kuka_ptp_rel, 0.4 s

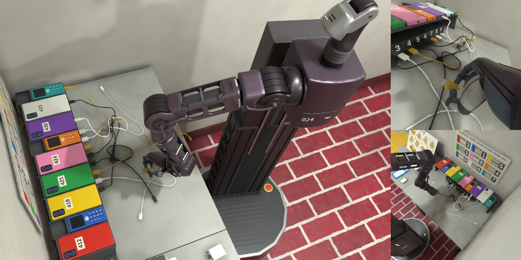R joints -9 78 -71 105 36 -71 -131, 41 -483 61, 12 -41 -91, -96 -29 0, 6, tips 15 26 90, 15 50 92, 5 38 53, -8 36 48, -18 35 43. Torso joints 840. Base. Camera 713 -606 1450, -50 20 -84, 18 98 12

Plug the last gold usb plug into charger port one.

PTP_REL {A1 -0.10, A2 0.04, A3 -0.05, A4 0.74, A5 -0.33, A6 -0.58, A7 0.70}
GRIP(0.0)
SET_base({forward 12.4, left -72.3, turn_left 9.55})
